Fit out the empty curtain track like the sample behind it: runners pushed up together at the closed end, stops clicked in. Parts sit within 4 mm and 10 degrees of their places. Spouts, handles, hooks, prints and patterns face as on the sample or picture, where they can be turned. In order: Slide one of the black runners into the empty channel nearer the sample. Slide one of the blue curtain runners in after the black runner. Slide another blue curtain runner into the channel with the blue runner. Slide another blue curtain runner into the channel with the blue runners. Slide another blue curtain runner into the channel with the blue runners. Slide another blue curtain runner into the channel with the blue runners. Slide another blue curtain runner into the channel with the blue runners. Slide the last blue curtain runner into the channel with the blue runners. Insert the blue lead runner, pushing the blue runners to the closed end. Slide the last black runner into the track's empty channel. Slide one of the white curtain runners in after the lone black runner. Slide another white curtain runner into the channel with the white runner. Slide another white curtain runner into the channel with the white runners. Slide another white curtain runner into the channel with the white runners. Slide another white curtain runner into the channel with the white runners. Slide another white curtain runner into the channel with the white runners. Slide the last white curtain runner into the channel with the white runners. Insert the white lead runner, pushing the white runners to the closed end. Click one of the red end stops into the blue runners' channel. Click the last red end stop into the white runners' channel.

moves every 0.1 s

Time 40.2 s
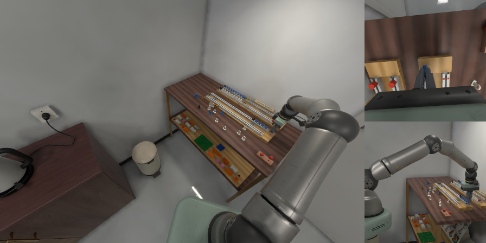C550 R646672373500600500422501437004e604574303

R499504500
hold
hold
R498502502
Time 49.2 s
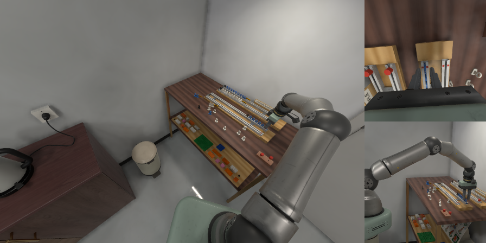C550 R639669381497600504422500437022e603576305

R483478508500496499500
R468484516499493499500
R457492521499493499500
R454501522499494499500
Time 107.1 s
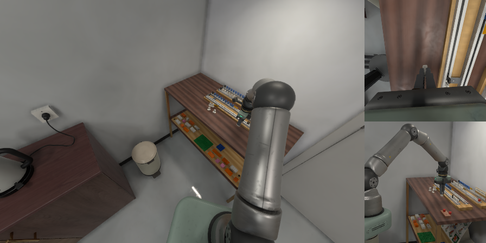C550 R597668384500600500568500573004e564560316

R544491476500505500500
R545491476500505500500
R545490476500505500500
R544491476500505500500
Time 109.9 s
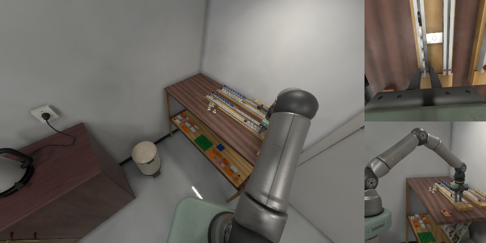C550 R628673372500600500578500563022e580566314

R497479502500499500500
R485478512501497500500
R472483523501496501500
R463492530500496501500
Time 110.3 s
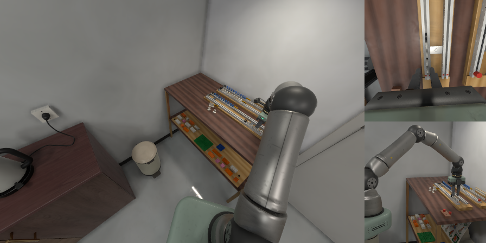C550 R619664379499600501575500566022e575562313

R461501533500497501500
R459505535500497501500
R459504535501496500500
R459504534501496500500
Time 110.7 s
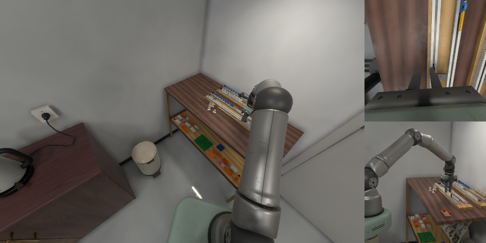C550 R601666394498600501571500570022e567567320

R459504534501496501500
R459504534501497501500
R459504534501497501500
R459504534501496501500
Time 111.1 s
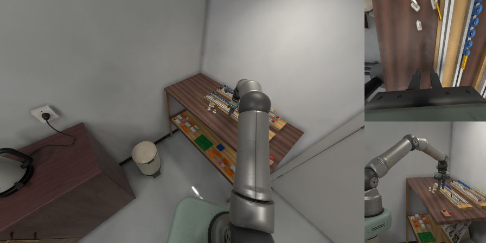C550 R582668409497600502568501574022e559576326

R460504534501496500500
R460504534501497500500
R462505533501497501500
R471508525501497501500
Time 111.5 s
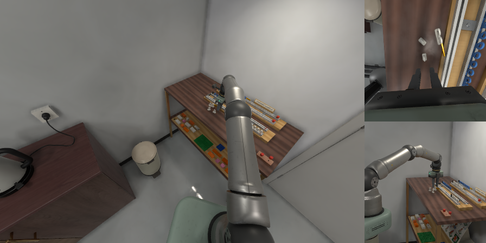C550 R565670423496600503564500577022e553592333

R481509516501497500500
R491505508
hold
hold
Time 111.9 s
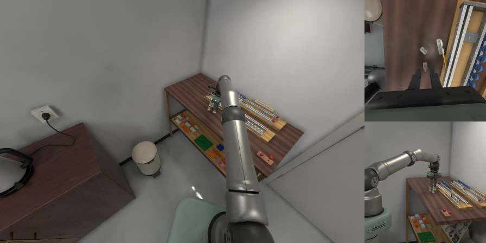C550 R562672426496600503562500578022e552601335

hold
R500513500500499501500
R500524500500498501500
R500520500
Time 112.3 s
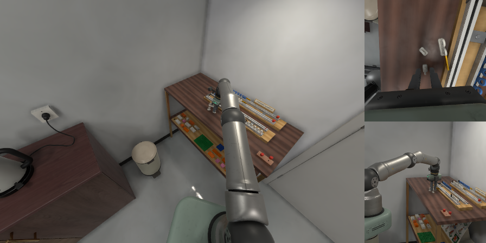C550 R562678426495600503561501579022e552604336

R500508500
hold
hold
R500500500500500499478
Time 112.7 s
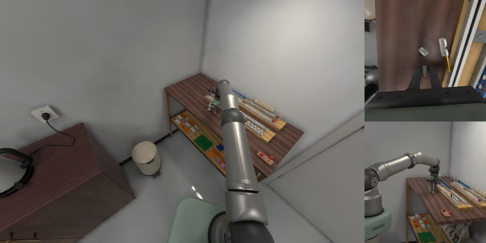C550 R562679426495600503561500579022e552605336

hold
R499500500500500500500
hold
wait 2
R504492497
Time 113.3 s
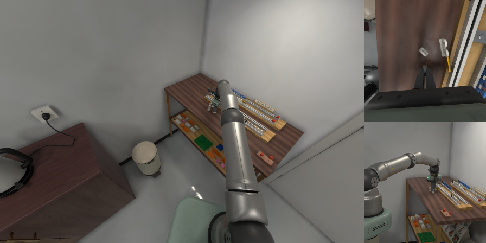C550 R562679426496600503561500579004e552605336

R509485493500501500500
R521484482500503500500
R532489471500503500500
R538490466500503500500
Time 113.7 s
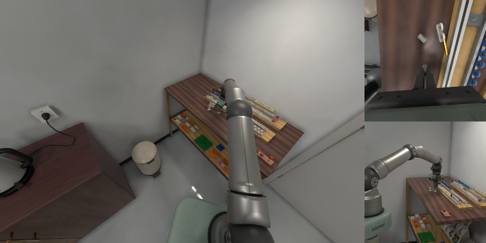C550 R571674419496600504563500578004e554588332

R539491466499504500500e519463483
R539492466499504500500
R539492466500504500500
R538492466500504500500
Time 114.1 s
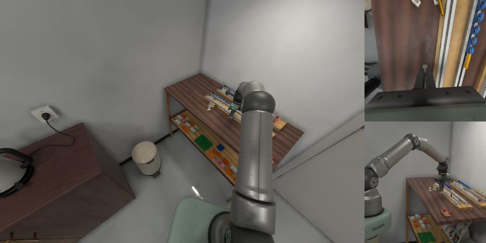C550 R588670404496600504568500574004e562573324

R539492466500504500500
R539492466499504500500
R539492466499503500500
R538492467500503500500
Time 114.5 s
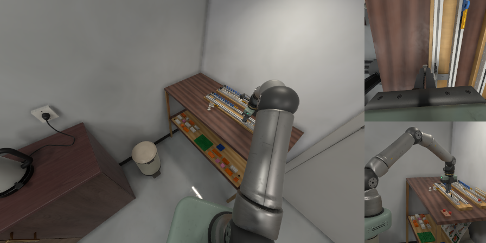C550 R606666389496600504572500570004e570564317

R538491466500504500500
R539491466499504500500
R539492466499504500500
R538494467500504500500
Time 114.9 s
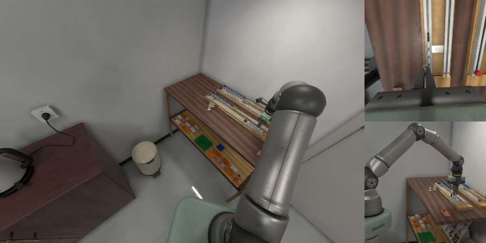C550 R623662374496600504576500565004e577558309

R534498470500503500500
R524510479500502500500
R512523489
R505526497
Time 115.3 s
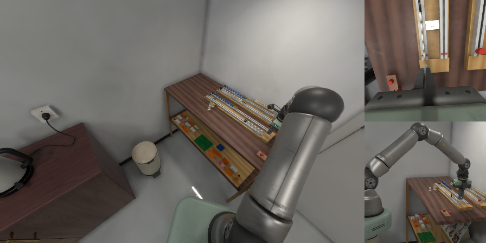C550 R634667364496600504578500563004e584559307

R501521500
R500512500
hold
hold
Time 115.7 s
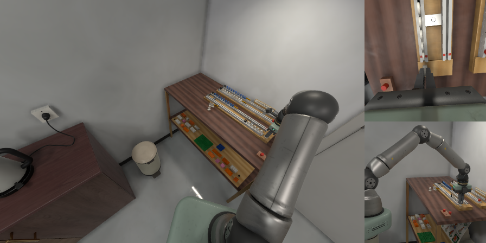C550 R634672364496600504578500563004e585562308

hold
R498503503
R496504505
R493503509
R490501512
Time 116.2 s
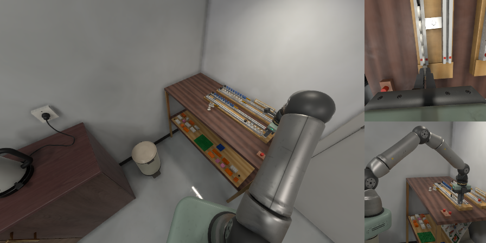C550 R633673366497600504578500563004e584563310

R488501514
R488500515
R492500511
R497500505500501500518
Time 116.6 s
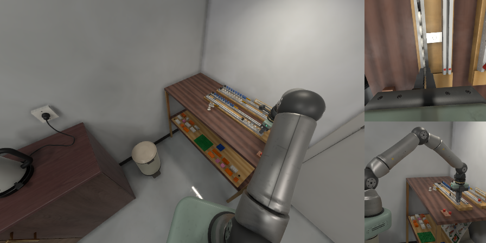C550 R628673372497600504578500563004e582564312

hold
hold
hold
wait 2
R500490500500498500500
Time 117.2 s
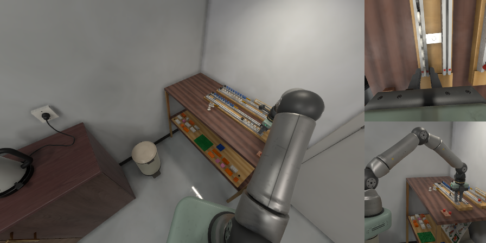C550 R628673372497600504578500562022e581565312

R497479502501496500500
R485477512502491499500
R472483524502487499500
R463492531502486498500
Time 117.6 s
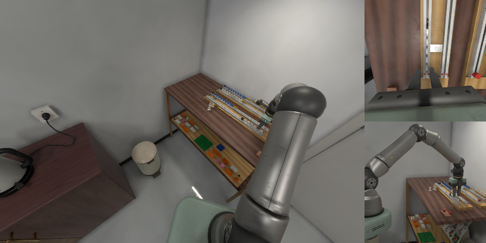C550 R621665378497600506570498572022e577560311

R460499533502487498500e485503509
R459503534502487499500
R460504534502487499500
R459504535502487498500
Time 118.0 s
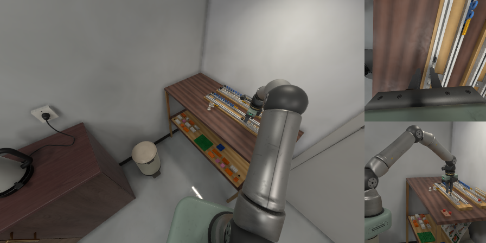C550 R603665392498600508554494584022e570563316

R458504535502487498500
R459504534502487498500
R459503534502487498500
R459504534502487498500
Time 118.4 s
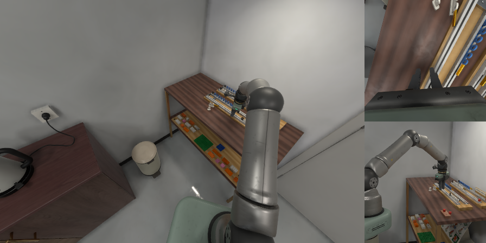C550 R585667407499599511535490593022e562570323

R459504534502487498500
R459503534502487498500
R459503534502487498500
R459504534502488498500
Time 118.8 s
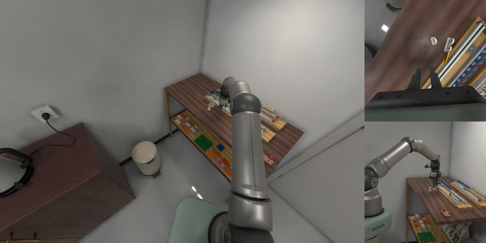C550 R566668422500599513516487598022e554582330

R461505533502489498500
R470507525502490498500
R482508515501492498500
R492505507501496499500
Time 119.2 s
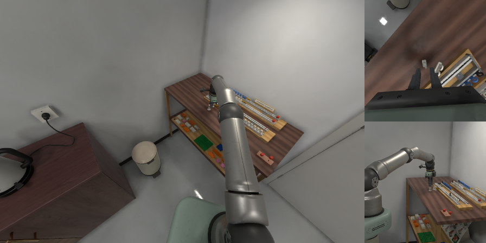C550 R553671433501599515500485599022e547598335

R498502503
hold
hold
hold
hold
